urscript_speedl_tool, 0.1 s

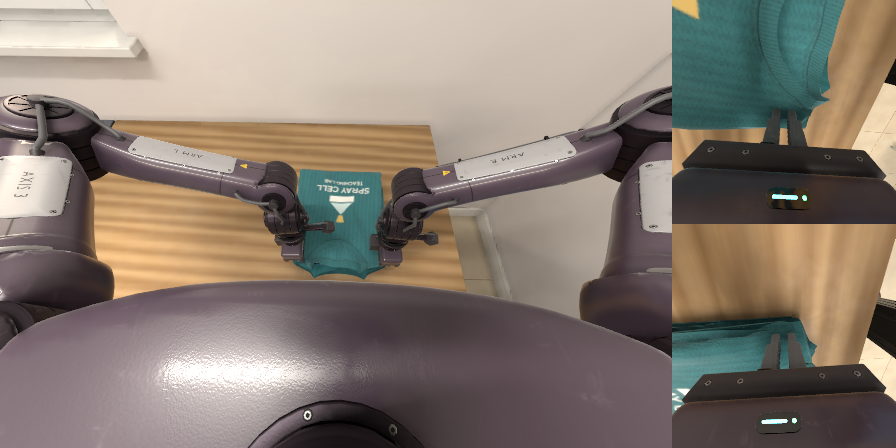R 128 611 201, -1 100 1, -1 1 -100, 10. L -102 611 214, 1 100 1, -1 1 -100, 9. Base. Camera 670, 0 90 44, 100 0 0

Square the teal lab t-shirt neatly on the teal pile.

speedl(in_tool([0.000, 0.000, 0.000, 0.00, 0.00, 0.00]), a=5) # right
rq_move(231) # right
speedl(in_tool([-0.002, 0.008, 0.002, 0.00, 0.00, 0.00]), a=5) # left
rq_move(233) # left
set_base([0.000, 0.000, 0.00])
